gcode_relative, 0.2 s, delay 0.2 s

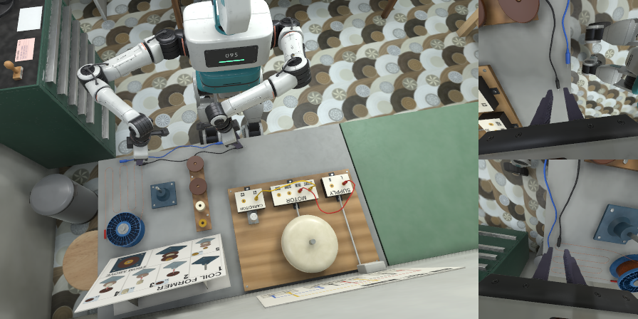R 439 -416 70, 1 -32 -95, 100 5 0, 28. L 416 -12 67, -2 29 -96, -100 -9 0, 28. Base. Camera 915 -83 1135, -36 6 -93, 13 99 1

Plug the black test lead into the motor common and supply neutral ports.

T1 G91 G1 X0.1 Y-0.1 Z-18.1
T2 G91 G1 X-0.1 Y0.4 Z-17.0 A0.0 B0.0 C-0.5 S28.0
